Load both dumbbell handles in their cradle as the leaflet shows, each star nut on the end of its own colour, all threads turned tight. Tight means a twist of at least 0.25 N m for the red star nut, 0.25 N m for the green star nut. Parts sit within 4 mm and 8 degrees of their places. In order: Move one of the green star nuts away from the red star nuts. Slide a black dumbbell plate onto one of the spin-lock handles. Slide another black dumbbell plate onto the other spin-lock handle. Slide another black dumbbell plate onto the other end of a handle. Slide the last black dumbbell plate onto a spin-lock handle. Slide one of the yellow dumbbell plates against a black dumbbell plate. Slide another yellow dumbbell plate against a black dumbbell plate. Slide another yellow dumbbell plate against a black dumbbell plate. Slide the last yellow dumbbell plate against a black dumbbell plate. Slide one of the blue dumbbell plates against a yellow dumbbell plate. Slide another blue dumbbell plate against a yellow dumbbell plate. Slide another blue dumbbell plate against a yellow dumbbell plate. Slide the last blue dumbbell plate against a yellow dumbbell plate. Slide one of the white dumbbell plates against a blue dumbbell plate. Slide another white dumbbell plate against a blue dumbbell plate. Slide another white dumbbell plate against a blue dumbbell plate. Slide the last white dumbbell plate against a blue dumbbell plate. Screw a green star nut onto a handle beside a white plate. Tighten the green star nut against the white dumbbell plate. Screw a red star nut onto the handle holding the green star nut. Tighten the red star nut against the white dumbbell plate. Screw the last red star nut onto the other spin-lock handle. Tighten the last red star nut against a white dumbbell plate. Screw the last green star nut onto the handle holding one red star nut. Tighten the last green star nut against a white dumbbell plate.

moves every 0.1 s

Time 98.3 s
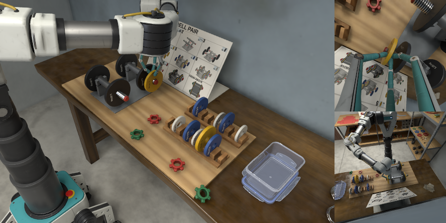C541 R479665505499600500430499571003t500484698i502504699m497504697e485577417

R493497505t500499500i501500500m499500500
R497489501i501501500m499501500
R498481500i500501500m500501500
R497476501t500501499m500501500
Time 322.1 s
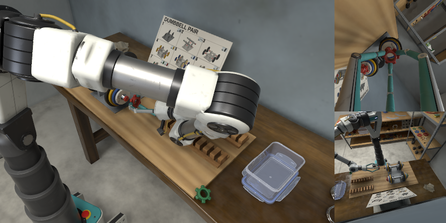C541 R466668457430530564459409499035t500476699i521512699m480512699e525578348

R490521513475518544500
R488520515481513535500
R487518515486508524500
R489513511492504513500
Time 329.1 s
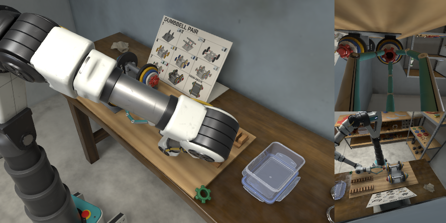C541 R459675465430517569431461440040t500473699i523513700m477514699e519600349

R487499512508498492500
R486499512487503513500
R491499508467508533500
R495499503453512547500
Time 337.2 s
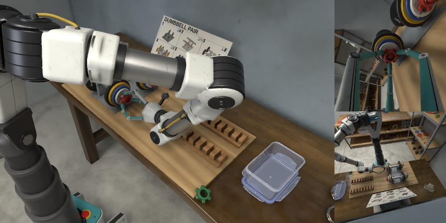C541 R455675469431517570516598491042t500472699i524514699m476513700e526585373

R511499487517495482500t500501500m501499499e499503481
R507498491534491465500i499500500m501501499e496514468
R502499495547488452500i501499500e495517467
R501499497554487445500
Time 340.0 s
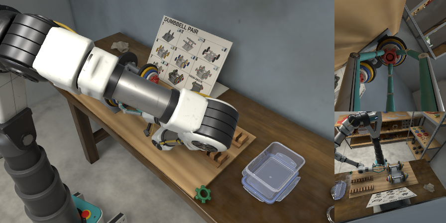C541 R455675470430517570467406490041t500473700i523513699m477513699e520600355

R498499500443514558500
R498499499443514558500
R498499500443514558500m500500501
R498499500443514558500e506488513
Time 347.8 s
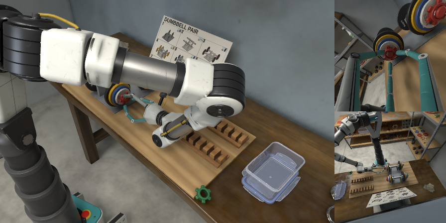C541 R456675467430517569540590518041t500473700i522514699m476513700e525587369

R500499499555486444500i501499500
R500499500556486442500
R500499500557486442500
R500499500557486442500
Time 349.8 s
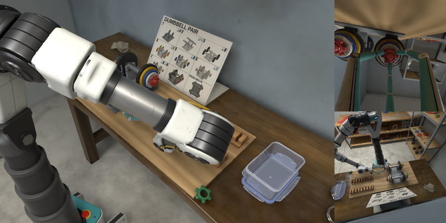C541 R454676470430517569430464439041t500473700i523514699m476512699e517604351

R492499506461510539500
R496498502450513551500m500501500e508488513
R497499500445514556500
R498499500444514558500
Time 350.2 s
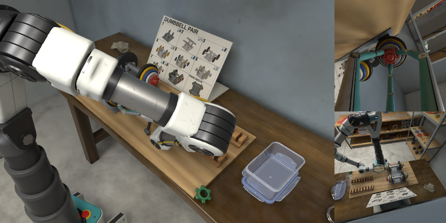C541 R453675471430517570459411481041t500472700i523513699m477514699e519602354

R498499500443514558500
R498499499443514558500
R498499499443514558500t500501500
R498499500443514558500e507488514
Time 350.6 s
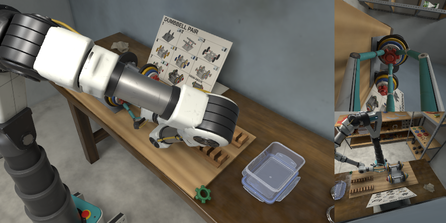C541 R453675471430517570520412542041t500473700i523514699m476514700e521599358

R498499500443514558500
R498498500443514558500
R498499500443514558500m500498500
R498499500443515558500t500500499
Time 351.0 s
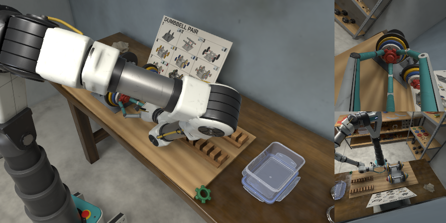C541 R453675471430517570566479572041t500473700i523514699m476515700e523595362

R498499500443515558500e505488515
R498499500443515558500
R498499500443514558500m500497499
R498499500443514558500t500500501m500497500
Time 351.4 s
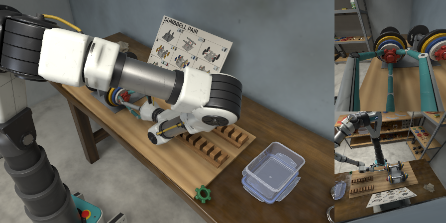C541 R453675472430517570563562547041t500473699i524513700m477514699e524592367

R499499499445514556500m500497500
R498499500450513551500e503489516
R498498500461510540500i498501500m499497500e503488519
R498498501475506525500
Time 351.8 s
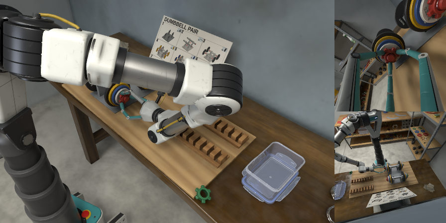C541 R453675471430517570522597498040t500474700i524513700m477513700e525588372

Rt500499500
hold
Rt500499500
R498499500m500499500
hold
R501499497t500497501i499501500m498500500
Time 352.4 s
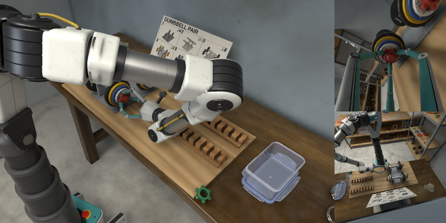C541 R453675471430518569516598491040t500474699i524514700m477513700e525587374

R507499490t500496501e502493500
R511499487508498492500t500498500i498500499m499499499e502494491
R509499489524494475500t500501499m501500499e499505479
R505499494540490459500t500502500i500499500m501501500
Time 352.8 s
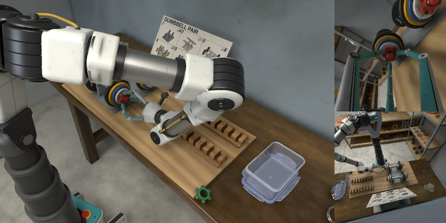C541 R455675469430517569523597499041t500471699i522514699m476512699e526586371

R502499497550488448500
R500499498555486444500t500501500
R499499499556486443500
R499499499557485442500
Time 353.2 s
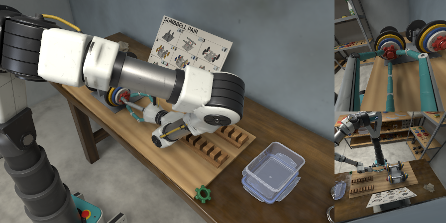C541 R456675468430517570565556551041t500473700i523513699m476513699e524590364

R499499499557486442500
R499499500557486442500e496509489
R499499500557486442500
R499499500557485441500
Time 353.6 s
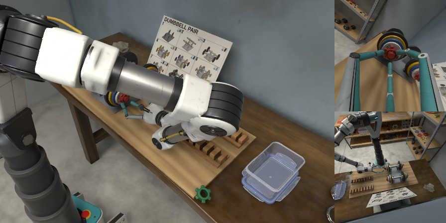C541 R456675468430517570564471571041t500473699i523513699m476513699e523593360

R499499500557485441500
R499499499557485441500
R499499499557486442500e495509491
R499499499552487447500
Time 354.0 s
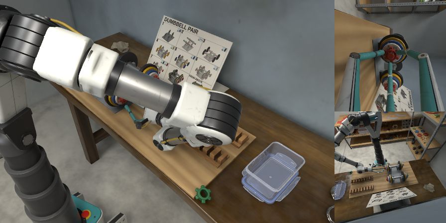C541 R456675468430517569514408537041t500473699i523513699m476513699e522596356

R499499500542490458500
R495499503529493471500
R489499510516496484500
R486498513499500500500
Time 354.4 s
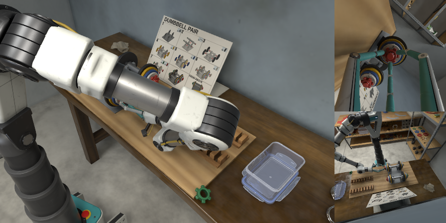C541 R455676469430517570476403500041t500473699i523513699m476513699e520599355

R488498511478505522500
R493499506461510540500t500505500i496497500m504498500
R496499502450513551500e506490513
R497499500445514556500t500505500m504497500
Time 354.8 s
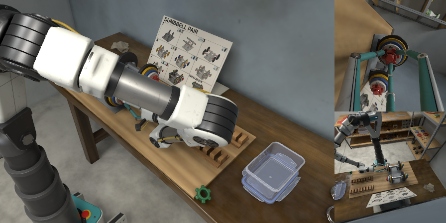C541 R453676471430517570508405531038t500475700i522512700m477514700e521599359

R497498500444514557500t500505498i494497498m506496498
R498498500443514558500t500515495i481489493m518488493
R498499500443514558500t500525491i468482487m530481487
R498499500443515558500t500527490i465480484m534479484e505488514
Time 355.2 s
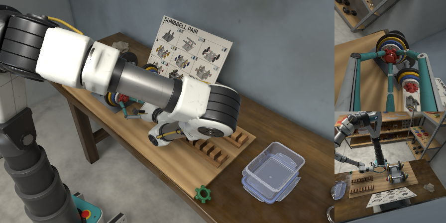C541 R452675472430517569560461570034t500477698i521512699m479513699e523595363

R499499499443515558500t500526491
R499499499446514554500t500522493i468481487m530480487
R500499500453512547500t500517495i474484490m524482489
R499498500464509536500t500519495i468484488m525479488
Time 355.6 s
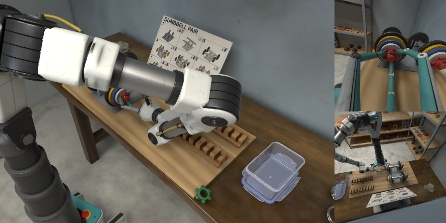C541 R452676472430517570569542559034t500479697i524510700m483516699e524592367

R498498499477506522500t500522493i460483483m526475486
Rt500523493i456484482m526473486
Ri458486483m525472486
R499498500i457487483m524471486
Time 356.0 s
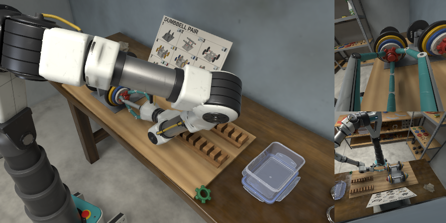C541 R452676471430517569561564546034t500480697i526509700m485517699e524591368

hold
Ri456488483m523470486
R499498500501500499500t500512497i476492493m515485494
R499498500504499495500t500501500i498499500m501498500
R501498497506499493500t500499500i501500500m499500500
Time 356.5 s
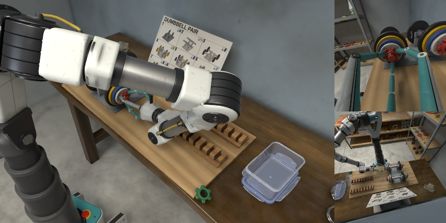C541 R452676471430517569562562548036t500479697i526510701m484518699e524591368

R507498492505499494500t500498500i501500500m499500500
R512498487t500498500i501501500m499500500
R517499482t500498500i502501500m499501500e501495483
R515500483t500494501i502503500m493501500
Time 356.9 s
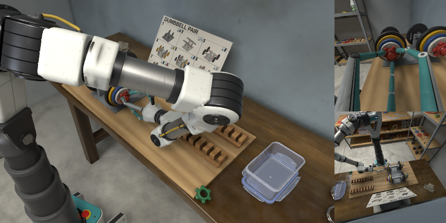C541 R456675469430517570565557551040t500476698i528511701m482518700e524590365

R509500488t500494501i500504499m492499500
Rt500495501m493498500
Ri499502499m497498500
R499499499t500498501
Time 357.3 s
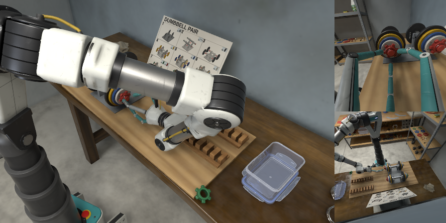C541 R458675466430517570565557551050t500469699i528515700m473517700e524589362

R499499499m499499500
Ri499500500
R501496496501500499500
R507489490502499496500
R512481483506497489500
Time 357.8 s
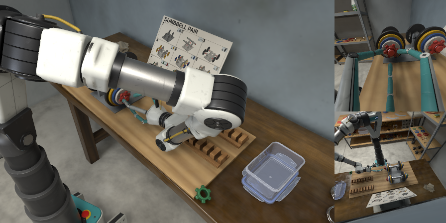C541 R460674464430518569566555552050t500468700i527515699m473516700e525589361

R516474478513493476500
R516471477520488465500
R515470477526484457500
R513471478529480453500
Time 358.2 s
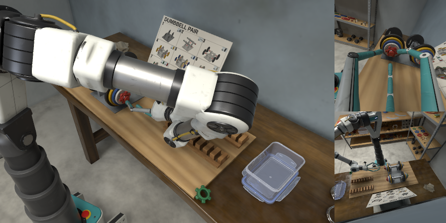C541 R465666457431529566571517568050t500468700i527515699m473516700e525579349

R511473478529477452500
R510474479529474452500
R509474481529472453500
R508476482529469454500
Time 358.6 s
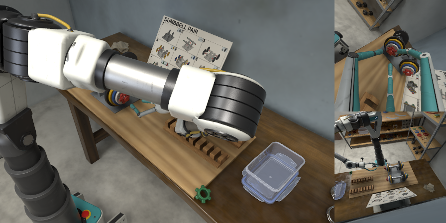C541 R469659450433544559544460580050t500468700i527515699m473516700e523571337

R506477482528467455500
R506478483528465456500
R505479483527463458500
R505480484526461459500
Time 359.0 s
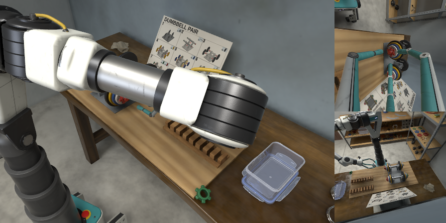C541 R471653444437559551488428568050t500469700i527515699m473516700e520567330

R504480484525459461500
R504481485524457462500
R504482485523455464500
R504482486522454465500
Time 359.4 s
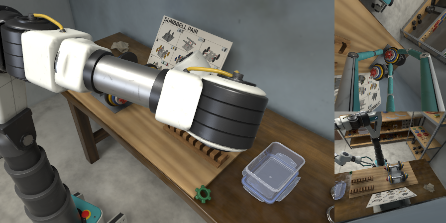C541 R473649439442571540434430529050t500469700i527515699m473516700e518565327

R503483486521452467500
R502483487520451469500
R502484487519449470500
R502486487517447472500
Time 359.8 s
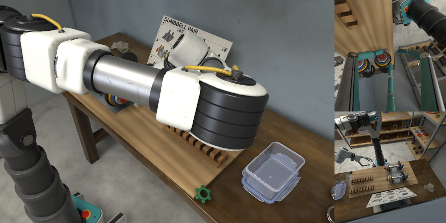C541 R475644434450582529414457473050t500469700i527515699m473516700e518564327

R501487488516446474500
R501489489515446476500
R500491490513447479500
R500494491511451482500
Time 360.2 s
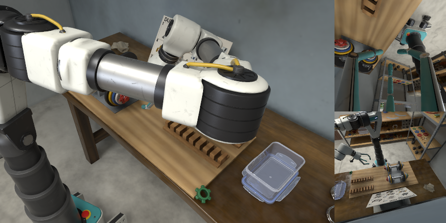C541 R476642430459590517438486423050t500469700i527515699m473516700e520564330

R500498492508460486500
R500501494505472491500
R499502496502484495500
hold
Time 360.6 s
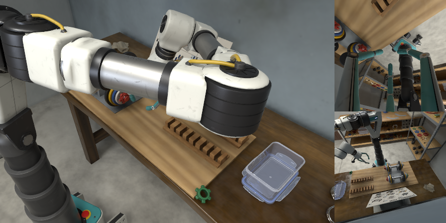C541 R477642427464593510463496407050t500469700i527515699m473516700e522564334

hold
hold
hold
B499499500
B497492499
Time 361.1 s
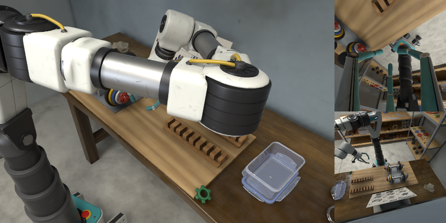C541 R477643427465593509464496407050t500469700i527515699m473516700e522564335

B494481497
B491470495
R504500496 B487460494
B484452493
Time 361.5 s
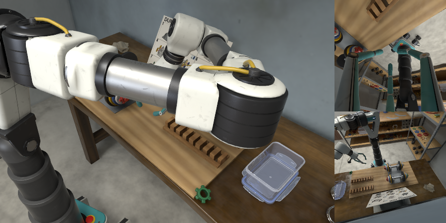C541 R485642419465593510463496407050t500469700i527515699m473516700e529564324

B482446492
B481442491
B480440491
B480440491
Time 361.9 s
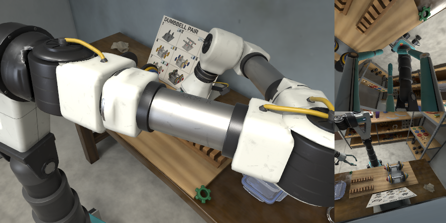C541 R506643398465593511461496408050t500469700i527515699m473516700e546564303

B480441491
B481445491
B483450492
B486458493
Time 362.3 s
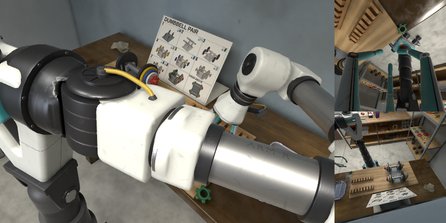C541 R524643377465593512458496409050t500469700i527515699m473516700e563564283

B489466495
B493476496
B496487498
hold
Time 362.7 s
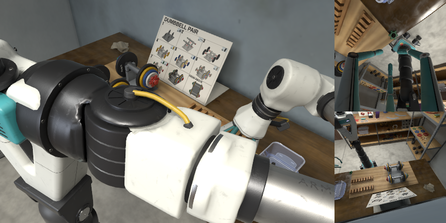C541 R533643368465593512457496410050t500469700i527515699m473516700e570565274

hold
hold
hold
hold
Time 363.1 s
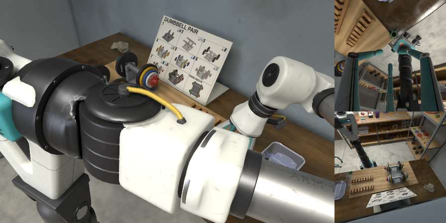C541 R531642369466593512457496410050t500469700i527515699m473516700e570565274

hold
hold
hold
hold
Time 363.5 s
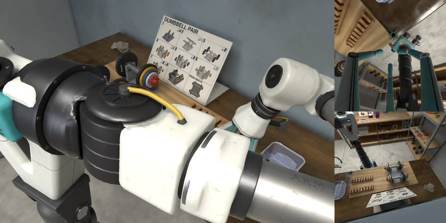C541 R532643369465593512457496410050t500469700i527515699m473516700e570564273

hold
R498511499
R498526499
R498548498
R498565498500501499500
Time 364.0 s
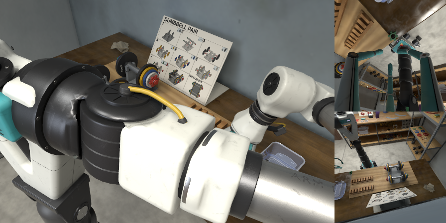C541 R532649368465593512457496410050t500469700i527515699m473516700e570565274

R497576498
R497579498
R497570498
R498556498
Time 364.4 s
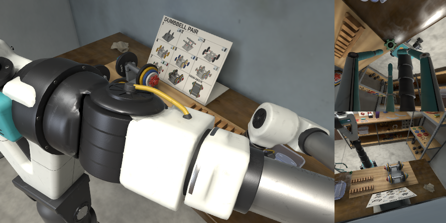C541 R532673368465593512457496410050t500469700i527515699m473516700e572570280

R498535498
hold
hold
hold
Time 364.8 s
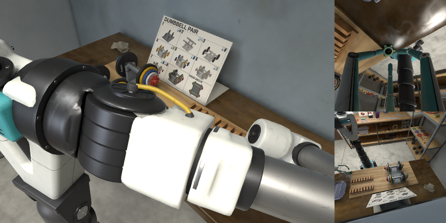C541 R532682368466593512457496410050t500469700i527515699m473516700e573573282

hold
hold
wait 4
R497505502500501498500
R493512504499502496500
